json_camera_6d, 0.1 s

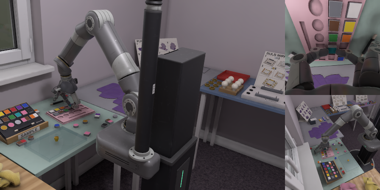R -415 59 1643, 0 85 53, -76 -35 55, 19, tips 0 -23 158, 30 118 163, 0 19 160, -30 118 163. Base. Camera 756, 7 -92 -39
{"arm": {"position": [-0.415, 0.059, 1.643], "rotation": [-0.653, 0.405, -0.640, -0.757, -0.346, 0.554], "gripper": 0.019, "thumb": [0.000, -0.023, 0.158], "index": [0.030, 0.118, 0.163], "middle": [0.000, 0.019, 0.160], "ring": [-0.030, 0.118, 0.163]}, "base": [0.000, 0.000, 0.000]}

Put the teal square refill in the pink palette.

{"arm": {"position": [-0.416, 0.060, 1.645], "rotation": [-0.653, 0.407, -0.639, -0.757, -0.353, 0.549], "gripper": 0.016, "thumb": [0.000, -0.022, 0.157], "index": [0.030, 0.121, 0.160], "middle": [0.000, 0.018, 0.160], "ring": [-0.030, 0.118, 0.163]}, "base": [0.000, 0.000, 0.000]}
